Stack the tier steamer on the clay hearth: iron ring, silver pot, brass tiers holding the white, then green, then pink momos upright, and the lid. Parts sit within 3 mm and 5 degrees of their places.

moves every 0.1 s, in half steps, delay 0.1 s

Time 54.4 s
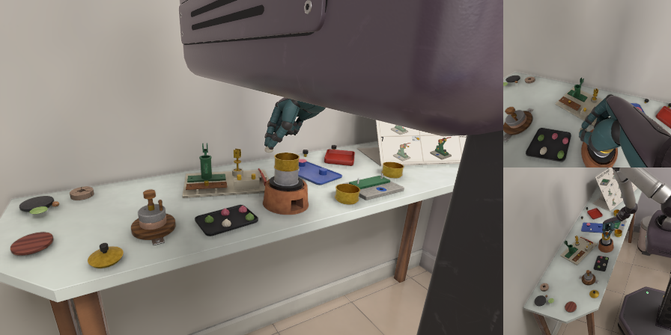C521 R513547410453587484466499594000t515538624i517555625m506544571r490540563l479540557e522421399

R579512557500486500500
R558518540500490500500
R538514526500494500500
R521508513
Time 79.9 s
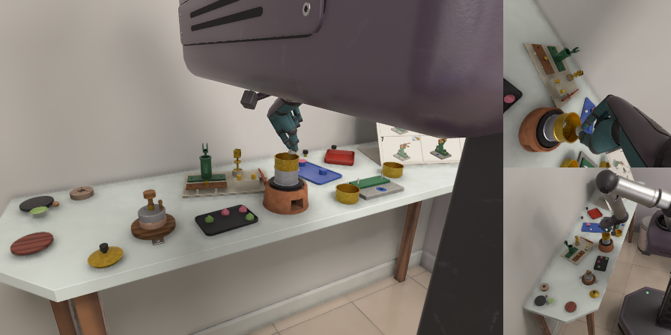C521 R523554419535592516457500591000t515535624i516554626m506544571r490540563l479539557e479426381

R503534499
R504524497
hold
hold
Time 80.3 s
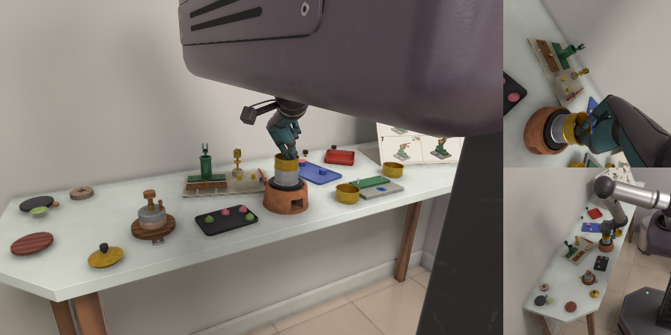C521 R523560419535592516457500590000t515535624i516554626m506544571r490540563l479539557e478434383

R502500501
hold
R503500499
hold
Rt500499500i500501500
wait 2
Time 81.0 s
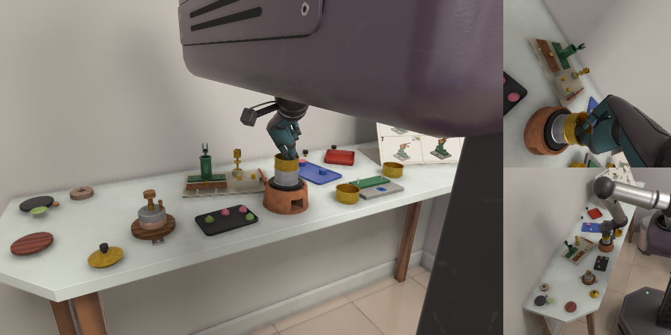C521 R523560419535592516457500591000t515535624i516554626m506544571r490540563l479539557e478434383

Ri500501500
hold
hold
Ri500501500
hold
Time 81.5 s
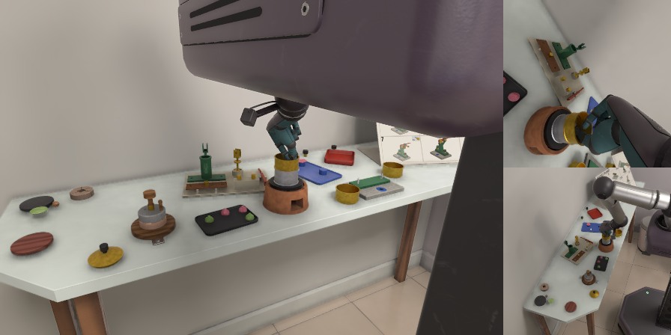C521 R523560419535592516457500591001t515534624i516556626m506544571r490540563l479539557e478434383

hold
hold
R503494499
R503488499
R503474499e497478487
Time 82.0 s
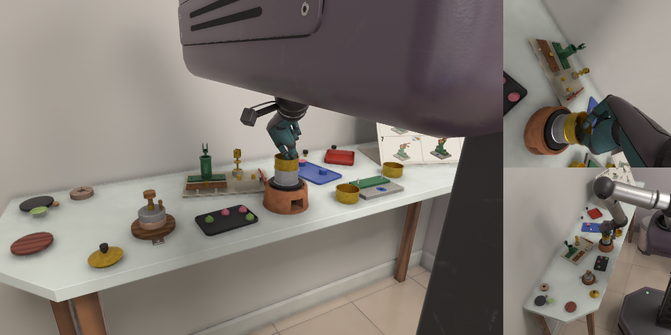C521 R523560419535592516457500591001t515534624i516556626m506544571r490540563l479539557e478434383

R503462499e500464482
R501450498e504450478
R501446498e510444476
R503460499e508456484
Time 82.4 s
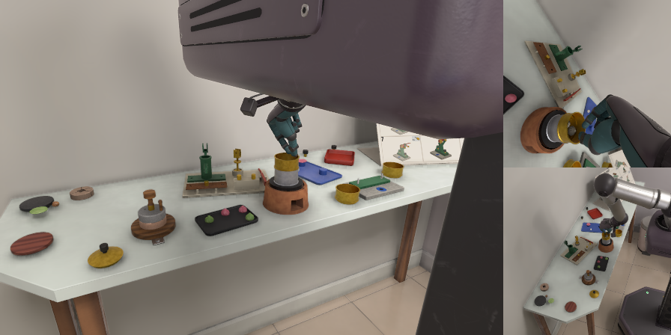C521 R523554419535592516458500591001t515534624i516556626m506544571r490540563l479539557e478429381

Re506478492
R503494499
hold
hold
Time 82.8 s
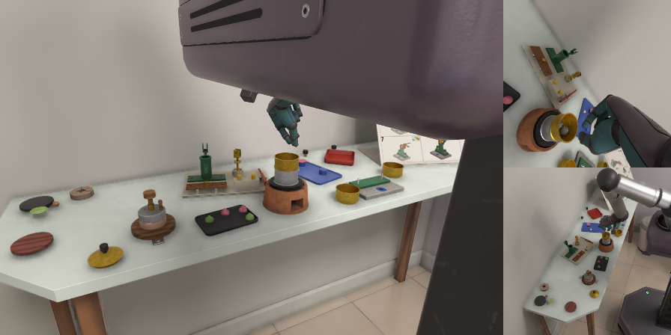C521 R523549419535592516457500591001t515534624i516556626m506544571r490540563l479539557e479423379

R508500497504508504500t500495500i499508500m500499503r500500502l500500502
R515504496507518508500t500483501i499520500
R522510496511528514500t500473500i499528500m500500502r500500502
R528512494513534520500t500474500i499526500m500500501r500500502l500500501
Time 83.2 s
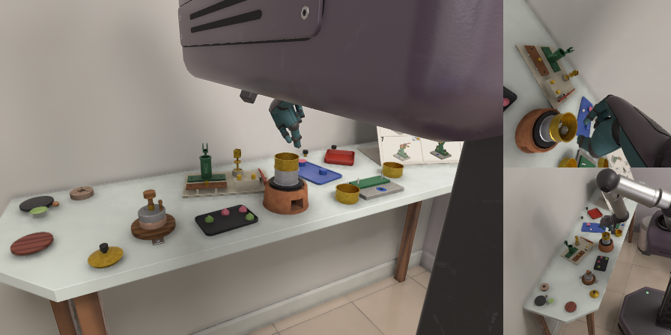C521 R524550419533593517463496593018t515524625i515570626m506543573r490540564l479539558e479424379

R530514493514538521500l500500501
R533512492514540521500t500493500
R531514491514538521500
R531514491514538521500
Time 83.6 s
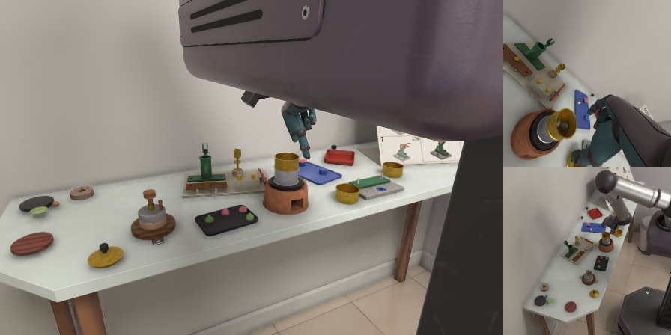C521 R529552418526595518486486598049t515502625i515590626m506543574r490540566l479539559e481429384

R530514493513538522500
R530514493513540522500
R531514491516540521500
R530514490516540521500
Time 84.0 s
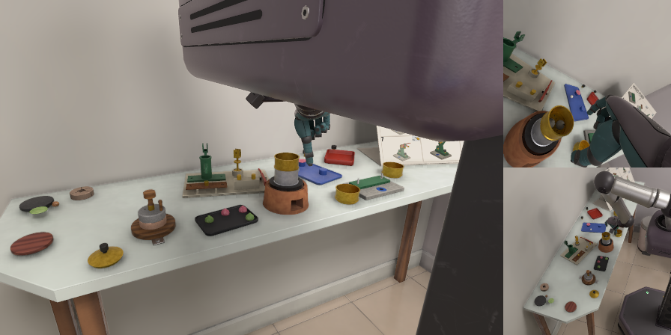C521 R533555417518596521511477597050t515502625i515591626m506543574r490540566l479539559e486433389

R531514491514540521500
R531514491514540521500
R531514491514538521500
R530514490514538521500
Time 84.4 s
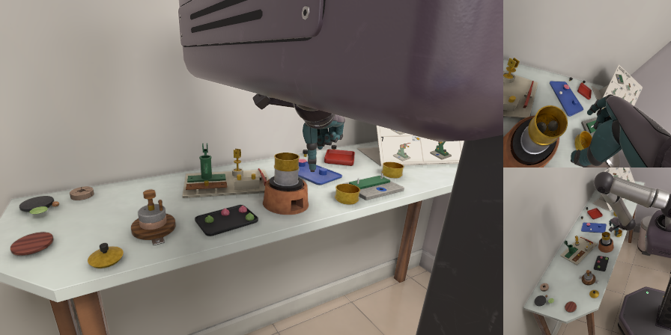C521 R538557416511596526537472589050t515502625i515591626m506543574r490540566l479539559e490437393

R530514490513538522500
R529514492513540522500
R529514492513540522500
R530516490514540521500
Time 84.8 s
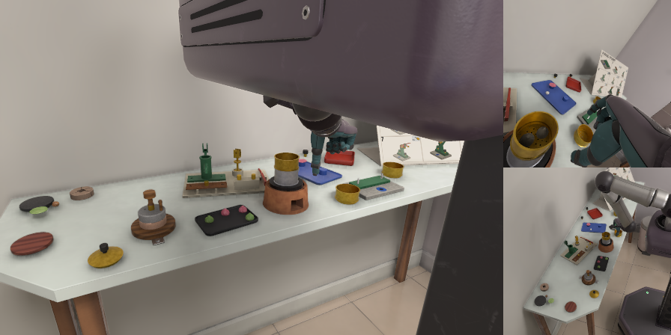C521 R543560415505595532560471575050t515502625i515591626m506543574r490540566l479539559e496440398

R530516490514540521500
R530516490516540521500
R530514490516540521500
R530514490514538521500
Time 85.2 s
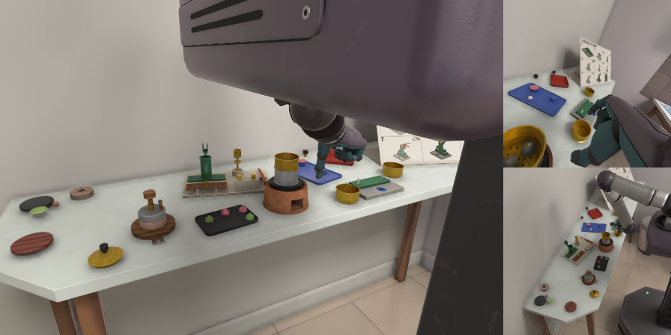C521 R547563414502592539579474555050t515502625i515591626m506543574r490540566l479539559e503443401

R529514492514538521500
R529514492513538522500
R530514490513540522500
R528516489513540522500
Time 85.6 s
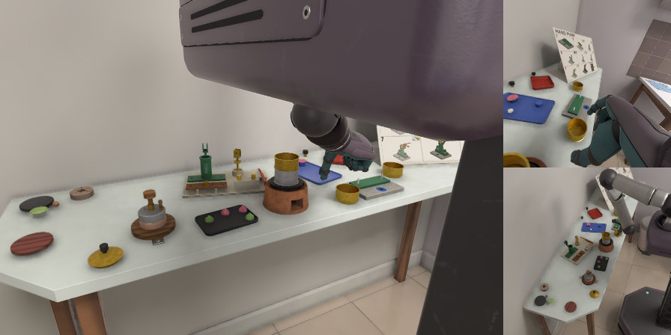C521 R552565413501588547593482533050t515502625i515591626m506543574r490540566l479539559e511445404

R528516489514540521500
R527516491514538521500
R524514492513534520500
R521512493512530517500
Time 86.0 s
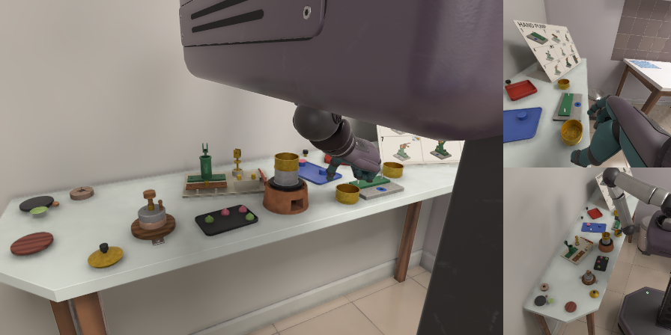C521 R557568412502584554599492509050t515502625i515591626m506543574r490540566l479539559e519446406

R517508493509524513500
R512504495507516508500
R506502496503510504500
R504500497501504503500
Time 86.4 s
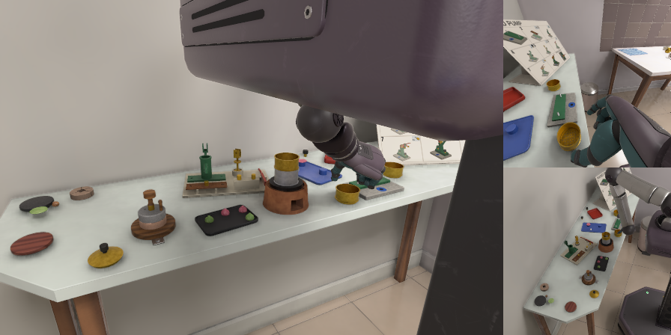C521 R559569411503581558600499496050t515502625i515591626m506543574r490540566l479539559e525447407

hold
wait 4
R499500497
hold
hold
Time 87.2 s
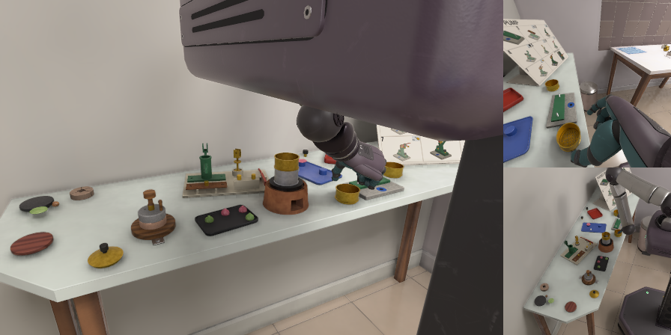C521 R560569411503581558600500495050t515502625i515591626m506543574r490540566l479539559e526446407

hold
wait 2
R501518516
R501538534
R501556547
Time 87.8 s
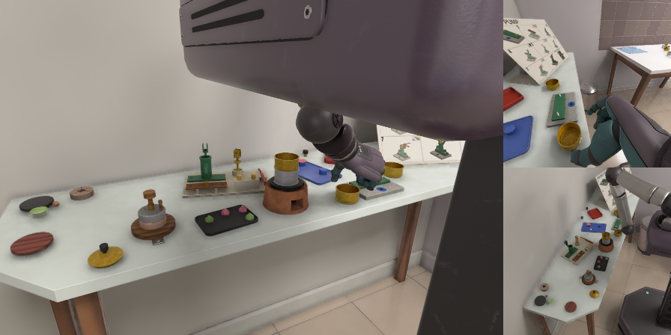C521 R559571412503581558600500495050t515502625i515591626m506543574r490540566l479539559e526447407

R503558548
R501550538
R501538525
R501522512
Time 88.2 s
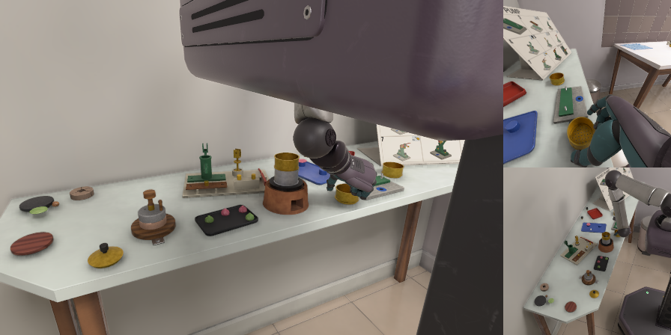C521 R560580420503581558600500495050t515502625i515591626m506543574r490540566l479539559e526454408

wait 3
Rt500503500i500497500
hold
Rt500503500i500497500
Rt500503500i500497500
Rt500503500i500497500
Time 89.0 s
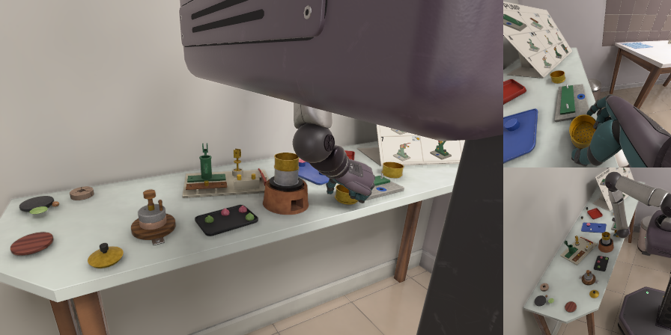C521 R560582421503581558600500495043t515506625i515586626m506543574r490540566l479539559e526457408

Rt500503500i500497500
Rt500503500i500497500
Rt500503500i500496500
Rt500503500i500496500
Rt500503500i500496500
Rt500503500i501500500
Rt500501500i500497500
Rt501506499i501492499m500500498r500500498l500500499
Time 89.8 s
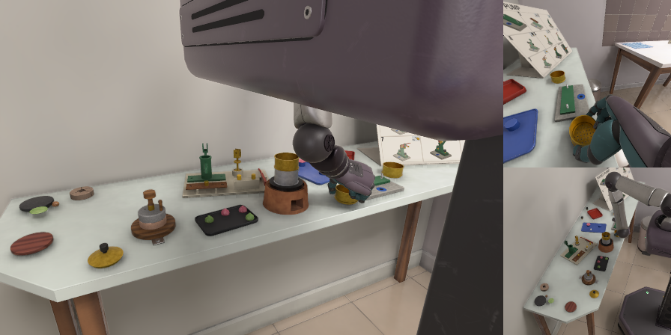C521 R560582421503581558600500495037t515511625i515581626m506543574r490540566l479539559e526457408

Rt501511499i501487498m500500497r500500497l501500497
Rm500500497
Rt501514499i501487499m500500497r500500497l501501497
Ri501488499m500500497r500500497
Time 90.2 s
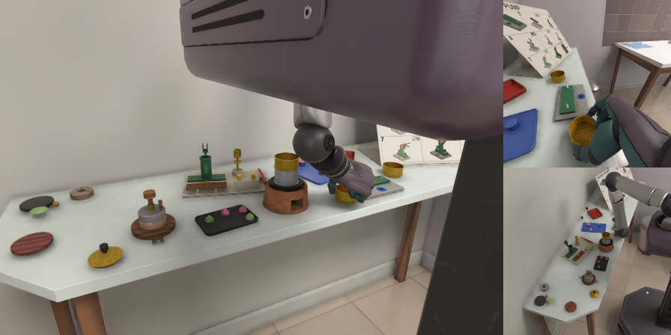C521 R560582421503581558600500495035t515511624i515579625m506543571r490540563l479539557e526457408

Rm500500497r500500497l500500498
Rm500500497r500500497l500500498
hold
Rm500500497r500501497l500501498
R499490497500498500500
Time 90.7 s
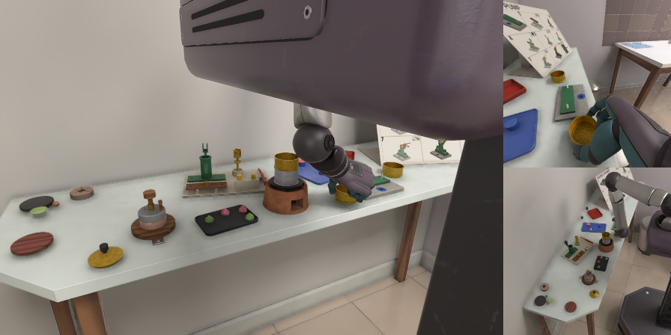C521 R560582421503581558600500495035t515511624i515579625m506543566r491540559l479540553e526457408

R499474497500494500500
R497462496500484500500m500501498r499501499l500501499
R496460496500470500500
R490462493500460500500
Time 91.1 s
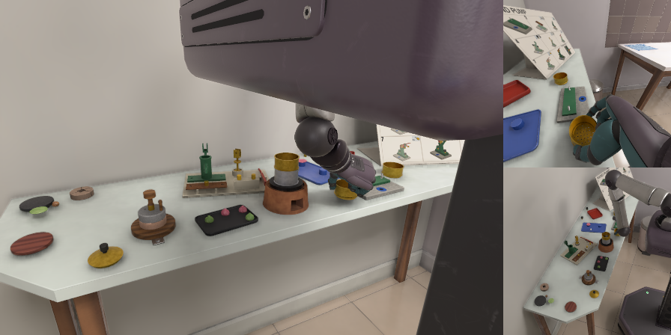C521 R559578421500581558600500500035t515511624i515579625m506544564r490541557l478542552e526454408

R487460491500456500500m500501499r500502499l500500499
R481456488500454500500
R476452486502454501500
R472448484502454501500
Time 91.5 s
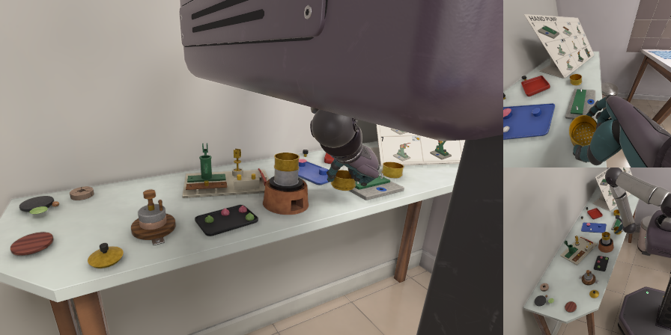C521 R556571420485582556596500526036t515511624i515579625m506545562r490543556l478542551e526450408

R469444482502454501500
R469446482500452500500e487466494
R472452484500452500500
R475456487500454500500
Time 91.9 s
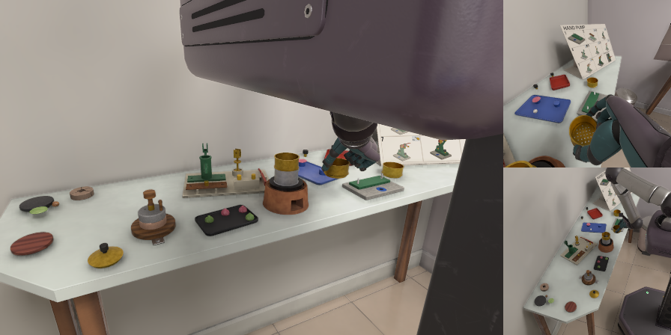C521 R550562417470582549585500552036t515511624i515579625m506545562r490543556l478542551e525444407

R477458488500454500500
R479458489500454500500
R479460489502452501500
R479460489502454501500
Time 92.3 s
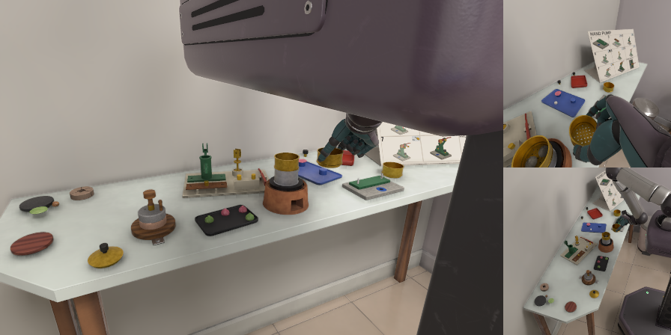C521 R545555415458582539568500574036t515511624i515579625m506545562r490543556l478542551e524439406

R476460490502454501500
R478462491500456500500e491474491
R480466490500460500500e491478491
R484474492499468502500e492482494
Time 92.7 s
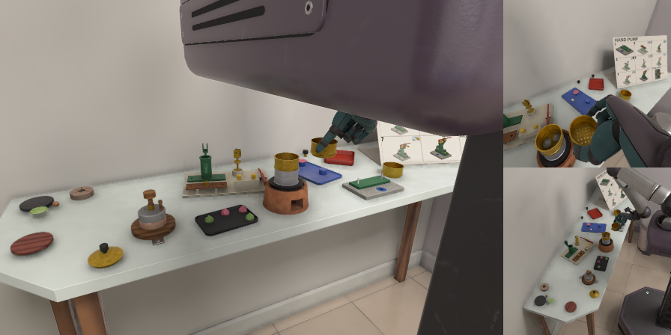C521 R541549413449582527545500589036t515511624i515579625m506545562r490543556l478542551e525435404

R488480492499478502500
R493488496500486500500
hold
hold
